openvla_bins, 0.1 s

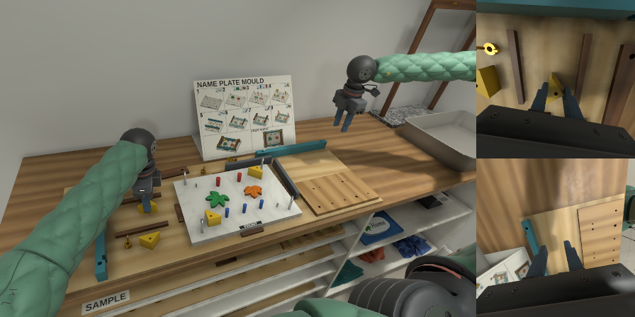R 378 -121 987, -9 79 60, 38 59 -72, 33. L -267 132 790, -9 79 61, -20 -61 77, 28. Camera 647, 9 -79 -60

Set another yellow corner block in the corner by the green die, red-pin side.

128 128 128 128 128 128 76 129 125 127 128 126 126 42
